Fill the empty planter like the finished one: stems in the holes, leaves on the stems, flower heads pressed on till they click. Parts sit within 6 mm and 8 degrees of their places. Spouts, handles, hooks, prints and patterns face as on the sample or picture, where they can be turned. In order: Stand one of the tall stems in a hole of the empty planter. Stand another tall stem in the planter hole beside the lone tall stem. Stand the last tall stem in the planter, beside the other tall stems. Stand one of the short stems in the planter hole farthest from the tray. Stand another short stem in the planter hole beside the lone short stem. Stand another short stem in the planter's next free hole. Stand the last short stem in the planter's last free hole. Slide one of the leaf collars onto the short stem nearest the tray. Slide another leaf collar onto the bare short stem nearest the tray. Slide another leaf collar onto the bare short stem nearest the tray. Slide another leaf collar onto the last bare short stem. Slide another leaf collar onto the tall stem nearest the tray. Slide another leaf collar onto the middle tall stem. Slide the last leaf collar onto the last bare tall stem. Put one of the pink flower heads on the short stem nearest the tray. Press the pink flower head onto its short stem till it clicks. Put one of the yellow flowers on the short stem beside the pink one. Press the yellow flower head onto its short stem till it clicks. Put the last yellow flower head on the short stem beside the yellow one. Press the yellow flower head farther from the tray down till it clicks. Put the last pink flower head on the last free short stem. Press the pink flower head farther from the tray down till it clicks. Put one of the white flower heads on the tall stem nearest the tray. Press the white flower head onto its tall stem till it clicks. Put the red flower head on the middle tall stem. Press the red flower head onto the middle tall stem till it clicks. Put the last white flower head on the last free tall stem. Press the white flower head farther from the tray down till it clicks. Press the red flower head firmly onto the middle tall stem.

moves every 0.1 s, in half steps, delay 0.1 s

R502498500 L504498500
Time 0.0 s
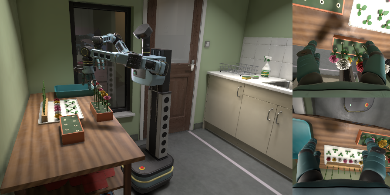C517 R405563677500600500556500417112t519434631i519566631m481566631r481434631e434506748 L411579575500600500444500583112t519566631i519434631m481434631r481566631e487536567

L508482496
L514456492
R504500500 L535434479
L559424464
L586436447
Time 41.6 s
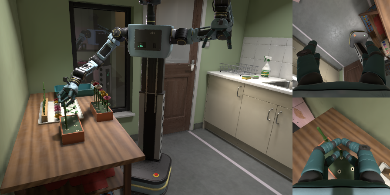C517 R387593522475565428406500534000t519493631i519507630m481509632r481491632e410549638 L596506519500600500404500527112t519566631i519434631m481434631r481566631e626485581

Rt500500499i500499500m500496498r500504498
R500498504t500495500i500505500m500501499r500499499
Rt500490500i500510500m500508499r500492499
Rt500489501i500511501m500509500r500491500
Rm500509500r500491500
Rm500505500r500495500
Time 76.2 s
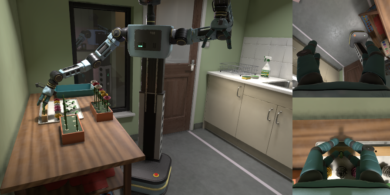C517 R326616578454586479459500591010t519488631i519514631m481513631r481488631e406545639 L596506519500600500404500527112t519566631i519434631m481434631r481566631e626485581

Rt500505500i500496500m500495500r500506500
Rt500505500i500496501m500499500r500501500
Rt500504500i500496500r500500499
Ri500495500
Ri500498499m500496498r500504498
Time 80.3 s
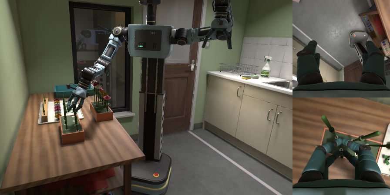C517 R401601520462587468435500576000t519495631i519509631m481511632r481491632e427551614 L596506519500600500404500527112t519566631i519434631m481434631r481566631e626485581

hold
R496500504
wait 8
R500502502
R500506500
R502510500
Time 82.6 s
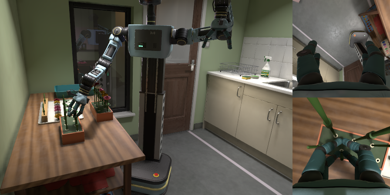C517 R401610519462587468435500576000t519495631i519509631m481510632r481492631e429551613 L596506519500600500404500527112t519566631i519434631m481434631r481566631e626485581

R498504504
hold
hold
hold
R500498502
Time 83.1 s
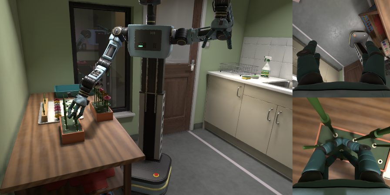C517 R401613519462587468435500576000t519495631i519509631m481510632r481492632e429551612 L596506519500600500404500527112t519566631i519434631m481434631r481566631e626485581

Rt500500499i500498499m500496498r500504498
Rt500494500i500503500m500501499r500498499
Rt500488500i500508500m500507499r500492499
Rt500487501i500510501m500508500r500490500
Rt500491500i500508500m500508500r500491500
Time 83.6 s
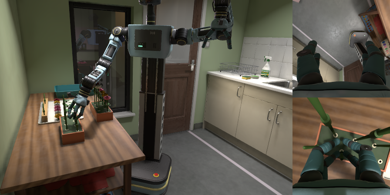C517 R401613519462587468435500576005t519490631i519511631m481512631r481489631e430551612 L596506519500600500404500527112t519566631i519434631m481434631r481566631e626485581

Rm500504500
hold
Rr500499500
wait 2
R498480504
R498462504
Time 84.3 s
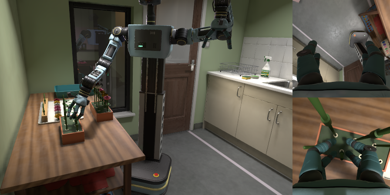C517 R401613519462587468435500576021t519481631i519519631m481519631r481481631e430551612 L596506519500600500404500527112t519566631i519434631m481434631r481566631e626485581

R498438502e484496506
R500424504e482494505
R502408516e478496513
R501400532500502500500e477502523
R496394552500504500500e471504535
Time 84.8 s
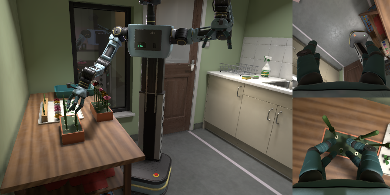C517 R402598520462586467435500576021t519481631i519519631m481519631r481481631e426551615 L596506519500600500404500527112t519566631i519434631m481434631r481566631e626485581

R490396568
R471404583500506500500
R453422593
R429452594502508500500
R409482591502508500500
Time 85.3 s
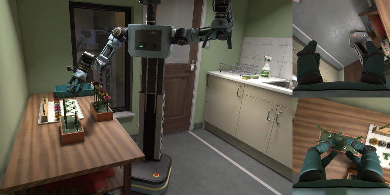C517 R397578536461586468438501578021t519481631i519519631m481519631r481481631e419552626 L596506519500600500404500527112t519566631i519434631m481434631r481566631e626485581

R395510581502508500500e462490567
R388528571502508500500e466486561
R384538558500508500500e470484549
R382544552500508500500
R383546546500508500500
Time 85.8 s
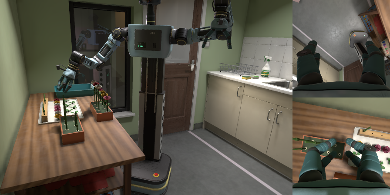C517 R374581551460587471442500581021t519481631i519519631m481519631r481481631e411550640 L596506519500600500404500527112t519566631i519434631m481434631r481566631e626485581

R383548544500508500500
R381550540
R381550538500506502500
R385548532e477478481
R393546531500504502500e477476473
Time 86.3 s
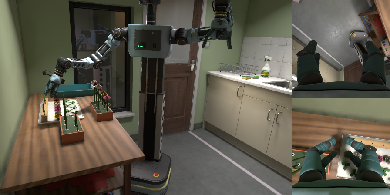C517 R350591559459587473446501584021t519481631i519519631m481519631r481481631e407547643 L596506519500600500404500527112t519566631i519434631m481434631r481566631e626485581

R415542523
R441536516
R470524509500502502500
hold
hold
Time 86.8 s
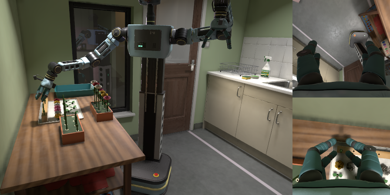C517 R333600563458587474447500585021t519481631i519519631m481519631r481481631e404543637 L596506519500600500404500527112t519566631i519434631m481434631r481566631e626485581

hold
hold
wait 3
R502498500
hold
hold
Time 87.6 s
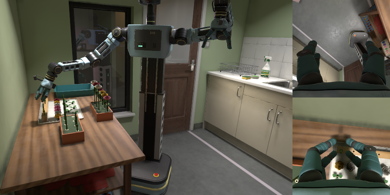C517 R333600563458587474448500585021t519481631i519519631m481519631r481481631e404543637 L596506519500600500404500527112t519566631i519434631m481434631r481566631e626485581

hold
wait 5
R500518502
R500538502
R502558502
R502564502498500500500
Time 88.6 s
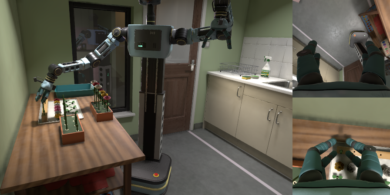C517 R333604563458587474448500585021t519481631i519519631m481519631r481481631e405544636 L596506519500600500404500527112t519566631i519434631m481434631r481566631e626485581

R502560502
R502552502t500504500i500496500m500495500r500505500
R502534502
R500518504t500504500i500496500m500495500r500505500
R500506502t500504500i500496500m500495500r500505500
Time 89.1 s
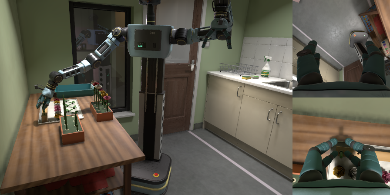C517 R333616563458587473448501585015t519484631i519516631m481515631r481484631e407545631 L596506519500600500404500527112t519566631i519434631m481434631r481566631e626485581

Rt500504500i500496500m500495500r500505500
Rt500504500i500496500m500495500r500505500
Rt500504500i500496500m500495500r500505500
Rt500505500i500496500m500495500r500505500
Ri500496500m500500499r500500499
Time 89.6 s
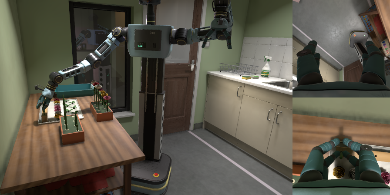C517 R333616563458587473448501585004t519490631i519511631m481510632r481490632e407544630 L596506519500600500404500527112t519566631i519434631m481434631r481566631e626485581

Rt500505500i500496500m500500499r500500499
Ri500496500
Rt500501499i500498499m500495498r500505498
R502496502
R502480502t500501499i500497498m500494499r500506499
